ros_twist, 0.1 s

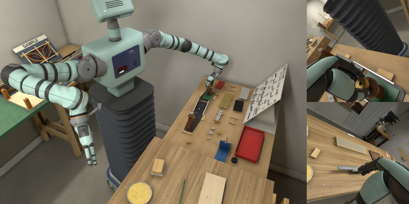R 397 -465 420, 0 0 -100, 87 -50 0, 81, tips 13 -10 103, 18 89 104, 3 90 105. L 263 567 85, 0 0 -100, 9 100 0, 19, tips 14 -23 105, 20 -55 106, 6 -56 105. Base. Camera 946 -677 1081, -55 54 -63, 72 69 -5

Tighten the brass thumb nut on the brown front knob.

right_twist: {linear: {x: 0.003, y: 0.003, z: 0.000}, angular: {x: 0.00, y: 0.00, z: 0.00}}
right_gripper: {position: 0.081}
right_thumb: {thumb_x: 0.000, thumb_y: 0.000, thumb_z: 0.000}
right_index: {index_x: 0.000, index_y: 0.000, index_z: 0.000}
right_middle: {middle_x: 0.000, middle_y: 0.000, middle_z: 0.000}
left_twist: {linear: {x: 0.003, y: 0.005, z: 0.005}, angular: {x: -0.01, y: 0.01, z: -1.06}}
left_gripper: {position: 0.002}
left_thumb: {thumb_x: -0.004, thumb_y: -0.026, thumb_z: -0.011}
left_index: {index_x: -0.007, index_y: 0.013, index_z: -0.001}
left_middle: {middle_x: -0.002, middle_y: 0.009, middle_z: -0.003}
cmd_vel: {linear: {x: 0.000, y: 0.000}, angular: {z: 0.00}}
